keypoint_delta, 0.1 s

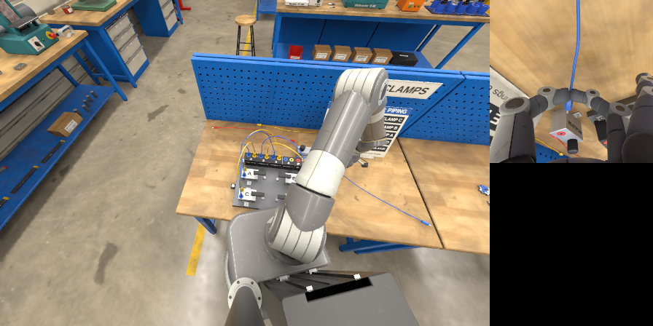R 489 837 491, -19 98 9, -63 -6 -77, 0, tips 0 -13 158, 30 111 168, 0 6 161, -30 114 165. Base. Camera 890, 0 85 52, 100 0 0

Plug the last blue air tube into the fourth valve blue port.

R503493497493499495490497497t500504498i500502498m500492495r500500500 B500500500
